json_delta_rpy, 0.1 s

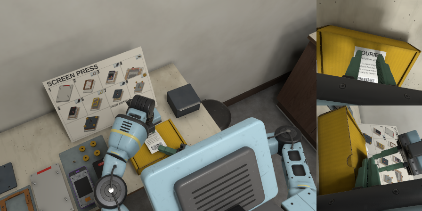R 549 -5 86, 75 66 -5, 7 -1 100, 0. L 636 13 99, 1 -6 -100, 3 -100 6, 30. Base. Camera 125 203 1148, 49 -23 -84, -45 -89 -2

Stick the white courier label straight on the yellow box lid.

{"left": {"position": {"x": -1.7, "y": 0.1, "z": -2.1}}}
